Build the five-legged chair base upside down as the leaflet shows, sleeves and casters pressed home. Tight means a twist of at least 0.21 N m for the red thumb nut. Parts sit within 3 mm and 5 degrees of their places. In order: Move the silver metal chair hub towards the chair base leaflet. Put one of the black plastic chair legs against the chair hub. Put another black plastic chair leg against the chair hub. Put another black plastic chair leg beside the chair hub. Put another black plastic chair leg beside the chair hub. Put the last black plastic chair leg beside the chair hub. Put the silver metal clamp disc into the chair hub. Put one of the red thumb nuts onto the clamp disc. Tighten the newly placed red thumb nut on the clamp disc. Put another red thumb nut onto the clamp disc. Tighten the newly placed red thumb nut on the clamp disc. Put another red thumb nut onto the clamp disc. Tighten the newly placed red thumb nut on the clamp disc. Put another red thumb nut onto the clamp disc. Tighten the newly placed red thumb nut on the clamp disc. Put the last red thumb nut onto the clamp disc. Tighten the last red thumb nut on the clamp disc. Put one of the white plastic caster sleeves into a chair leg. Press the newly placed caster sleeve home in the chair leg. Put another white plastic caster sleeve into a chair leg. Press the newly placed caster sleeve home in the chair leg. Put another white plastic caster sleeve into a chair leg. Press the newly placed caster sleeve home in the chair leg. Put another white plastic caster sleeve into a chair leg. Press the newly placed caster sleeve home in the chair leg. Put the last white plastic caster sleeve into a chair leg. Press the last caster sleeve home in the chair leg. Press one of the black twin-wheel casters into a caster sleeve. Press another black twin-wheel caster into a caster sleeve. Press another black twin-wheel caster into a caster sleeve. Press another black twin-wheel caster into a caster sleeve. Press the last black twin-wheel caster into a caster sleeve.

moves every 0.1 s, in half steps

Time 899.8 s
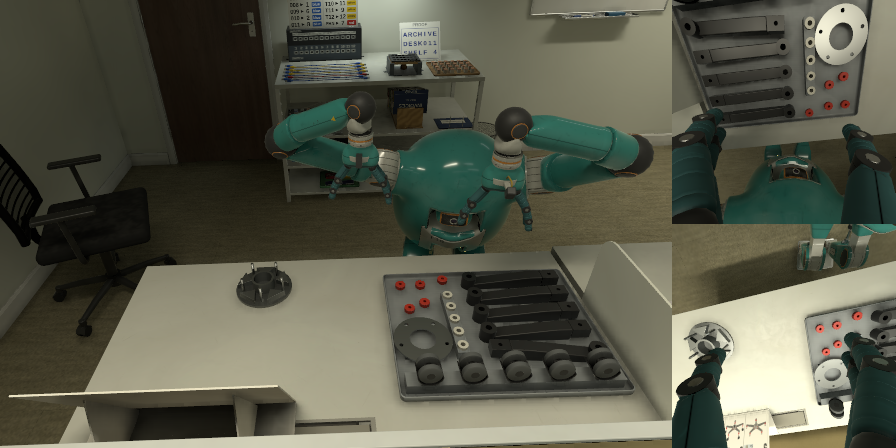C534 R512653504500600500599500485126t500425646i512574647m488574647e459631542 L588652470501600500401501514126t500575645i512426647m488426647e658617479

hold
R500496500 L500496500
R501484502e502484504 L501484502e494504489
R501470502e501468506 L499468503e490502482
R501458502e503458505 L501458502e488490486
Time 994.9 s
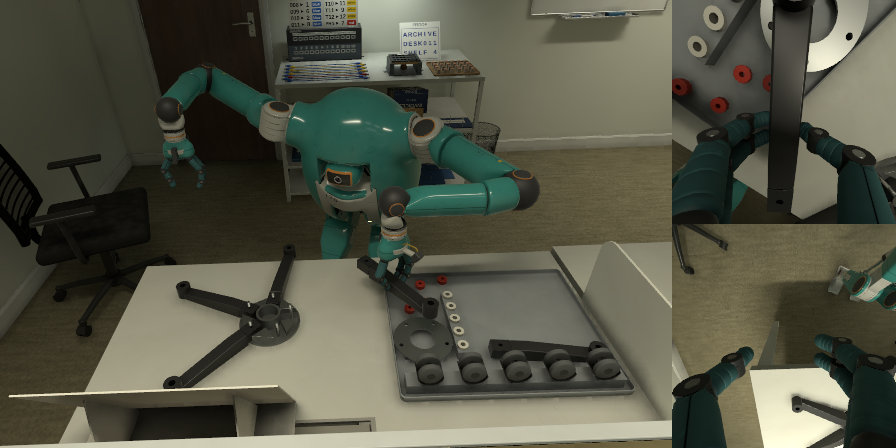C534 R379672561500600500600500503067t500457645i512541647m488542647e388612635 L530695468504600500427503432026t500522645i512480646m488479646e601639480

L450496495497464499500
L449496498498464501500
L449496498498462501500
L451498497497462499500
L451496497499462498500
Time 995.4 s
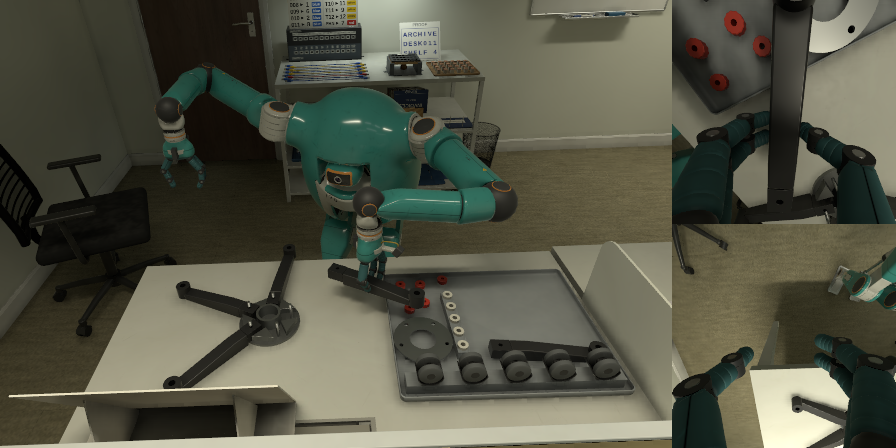C534 R379672561500600500600500503067t500457645i512541647m488542647e388612635 L517695467504600500452502412026t500522645i512480646m488479646e587642474

L451496497500462500500
L451496497498464501500e455498488
L449496498497464499500
L449496498497464499500
L451496497498462501500
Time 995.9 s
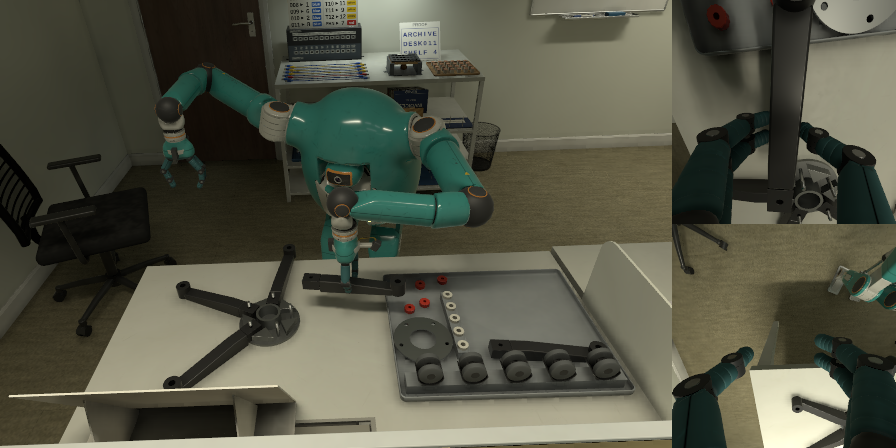C534 R379672561500600500600500503067t500457645i512541647m488542647e388612635 L502694466505600500489501401026t500522645i512480646m488479646e573643471

L451496497498462501500
L453498498498466501500
L458502498497470499500
L470510498499478498500
L484518500500488500500
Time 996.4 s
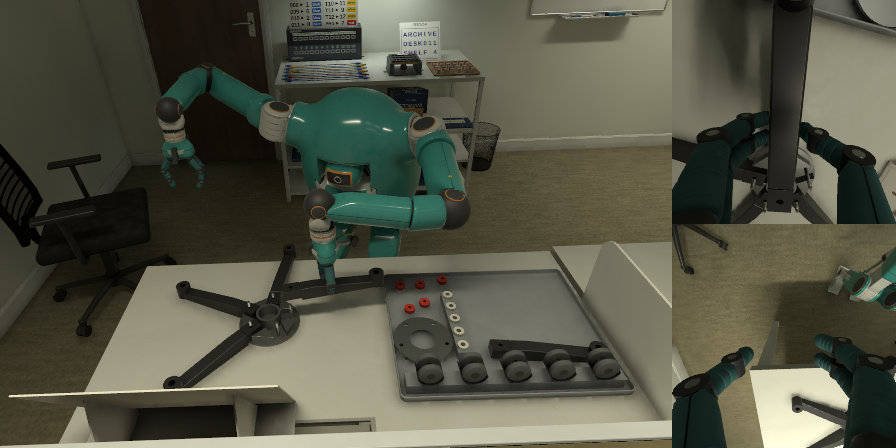C534 R379672561500600500600500503067t500457645i512541647m488542647e388612635 L490695466506600500520499402026t500522645i512480646m488479646e561644470

L496516500
hold
hold
hold
hold
hold
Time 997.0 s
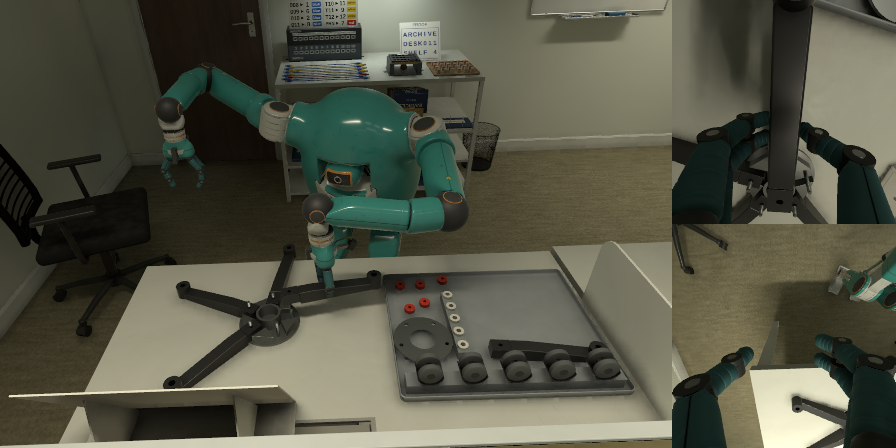C534 R379672561500600500600500503067t500457645i512541647m488542647e388612635 L490697466505600500521499402026t500522645i512480646m488479646e561645470

L500510500504500500500
L497520499506500499500
L497520499505500497500
L499516498502500499500
L500520500
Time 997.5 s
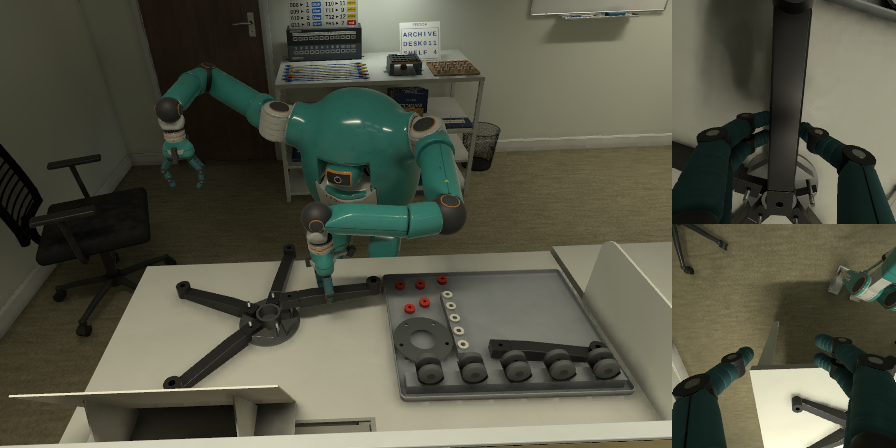C534 R379672561500600500600500503067t500457645i512541647m488542647e388612635 L489702465506600504521502402026t500522644i512480646m488479646e560648471

L501528502
L501532502
L502534499
L502532499499500503500
L503530501498500505500
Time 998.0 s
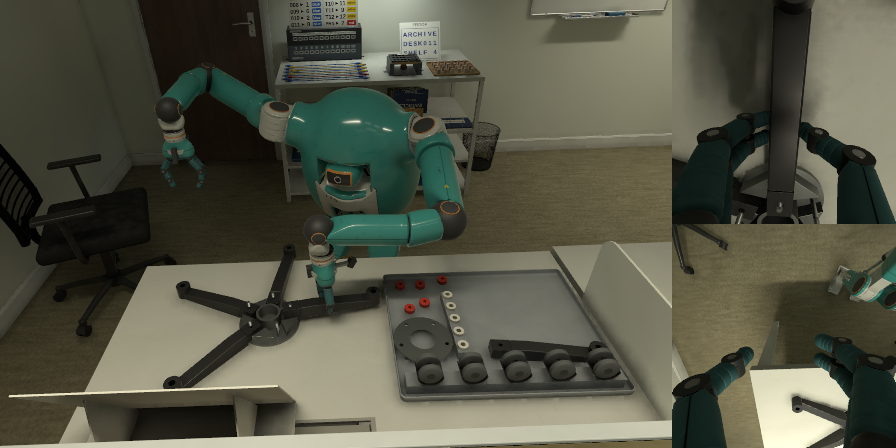C534 R379672561500600500600500503067t500457645i512541647m488542647e388612635 L489711466504600503521502402026t500522644i512480646m488480646e561652472

L503520501498500505500
L503512501498500505500
L502506499
hold
hold
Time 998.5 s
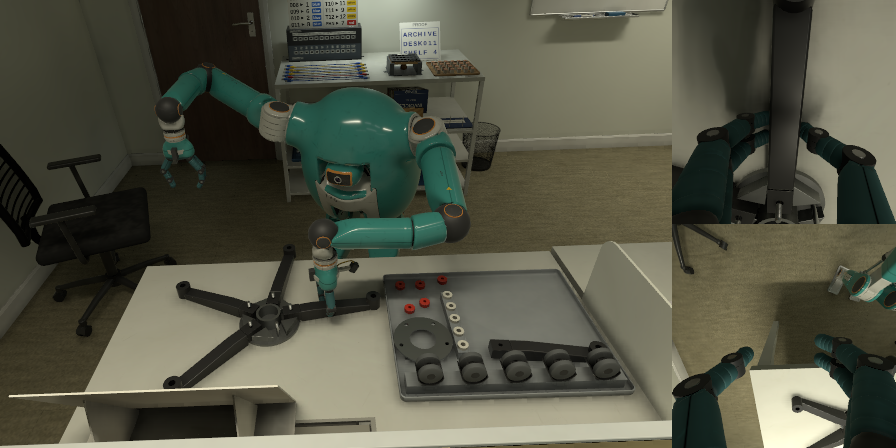C534 R379672561500600500600500503067t500457645i512541647m488542647e388612635 L490713466501600502521502402026t500522644i512480646m488480646e563654472

hold
Lt500486495i500512496m500511496
Lt500499500i500501500m500501500
Lt500501500i500499500m500499500
Lt500502500i500497500m500498500
Lt500503500i500496500m500497500
Lt500506500i500492500m500493500
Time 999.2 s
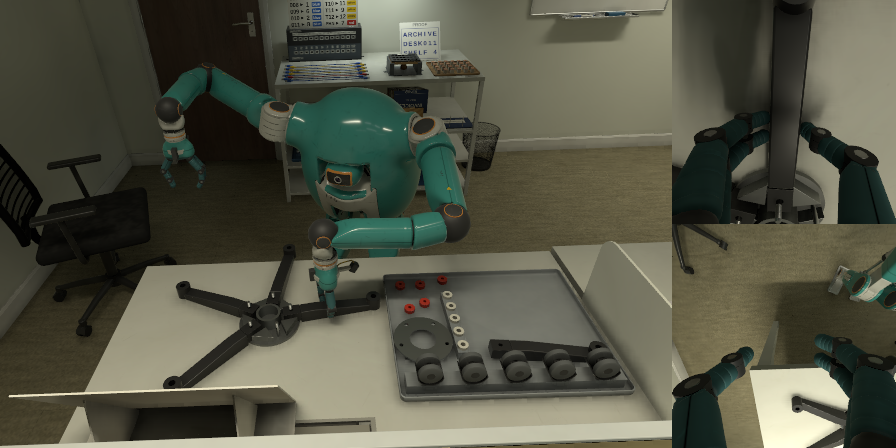C534 R379672561500600500600500503067t500457645i512541647m488542647e388612635 L490713466501600502521502402032t500526645i512476647m488477646e563654472

L500500500t500506500
Lt500503500i500496500
Lt500501500
hold
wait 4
L500494500
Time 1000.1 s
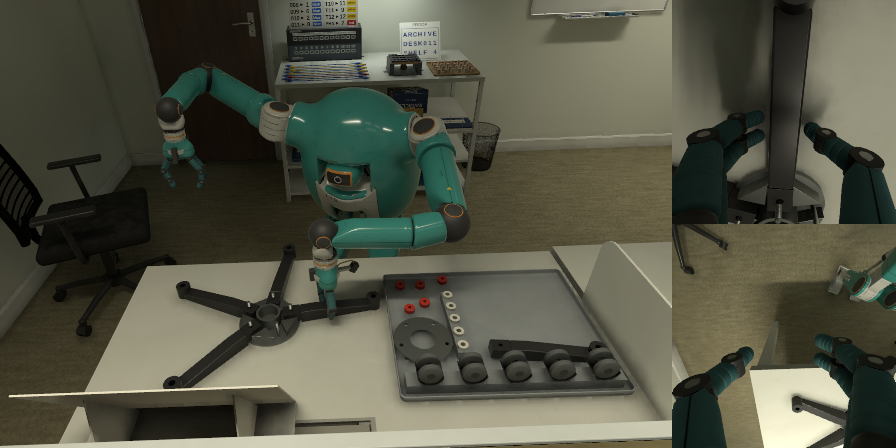C534 R379672561500600500600500503067t500457645i512541647m488542647e388612635 L490713466501600502521502402043t500531645i512470647m488470646e563654472

L500482500
L500470500
L500464500
L500470500
L500484500
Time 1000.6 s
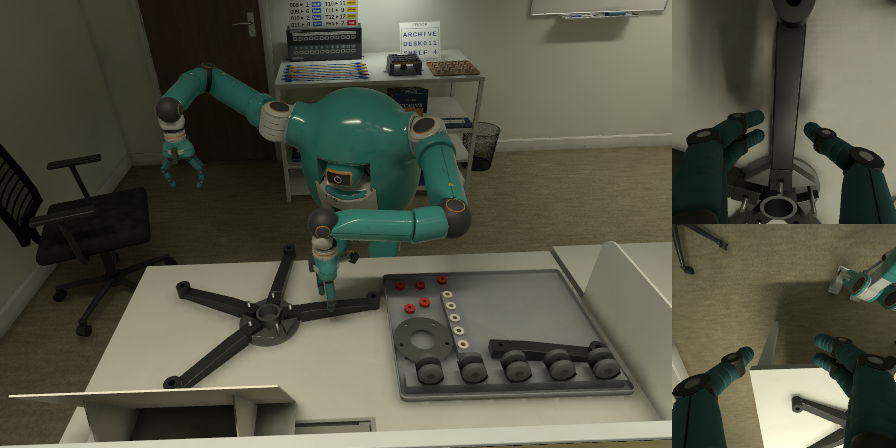C534 R379672561500600500600500503067t500457645i512541647m488542647e388612635 L490706466501600502521502402043t500531645i512470647m488470646e563651471

hold
hold
hold
L514482497t500509500i500491499m500491500
L535464493500502500500t500517500i500483499m500483500
L564472483500504500500t500520500i500480500m500480500
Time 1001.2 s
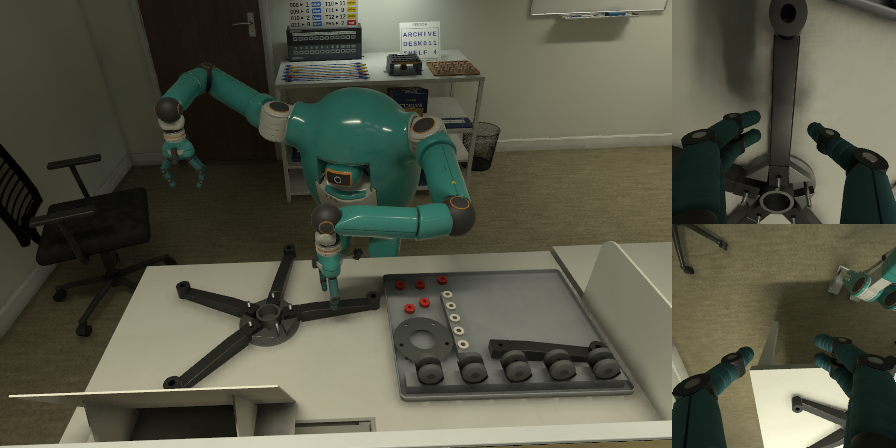C534 R379672561500600500600500503067t500457645i512541647m488542647e388612635 L492703465501600502521502402051t500535645i512467647m488467646e567648471

L590490476500506500500t500514500
L601498472500506500500
L599498473500506500500
L599498473500506500500
L601498472500506500500
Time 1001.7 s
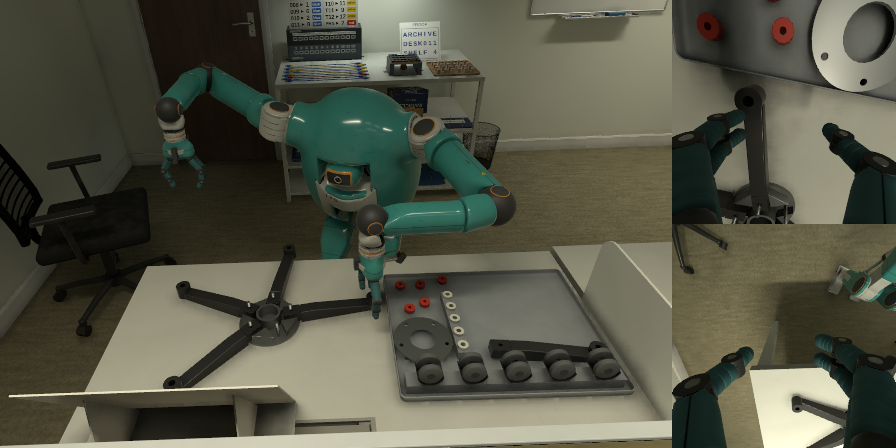C534 R379672561500600500600500503067t500457645i512541647m488542647e388612635 L517700458501600502516502401085t500552645i512449647m488450646e591645476

L602498474500508500500
L602498474500508500500e576468539
L599498473500506500500
L599498473500506500500
L599498473500506500500
